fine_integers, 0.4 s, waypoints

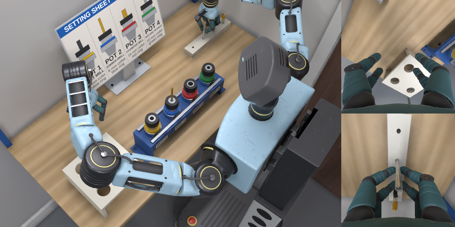R 513 -440 83, 0 0 -100, 100 -2 0, 7, tips 19 -12 131, 19 11 132, -19 10 131, -19 -10 131. L 536 229 203, 0 0 -100, -83 -56 0, 70, tips 19 43 131, 19 -43 131, -19 -43 131, -19 43 131. Base. Camera -91 585 1301, 32 -41 -86, -78 -62 0
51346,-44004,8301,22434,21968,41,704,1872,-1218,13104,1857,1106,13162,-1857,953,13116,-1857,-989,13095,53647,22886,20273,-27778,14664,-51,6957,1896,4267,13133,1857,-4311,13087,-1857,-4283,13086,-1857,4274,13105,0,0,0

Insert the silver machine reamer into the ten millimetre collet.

51342,-44021,8334,22320,22117,38,0,1873,-541,12827,1857,-91,12684,-1857,-188,12634,-1857,53,12713,53646,22877,20275,-27779,14666,-54,6947,1891,4269,13129,1857,-4290,13086,-1857,-4400,13076,-1857,4322,13114,0,2,-2
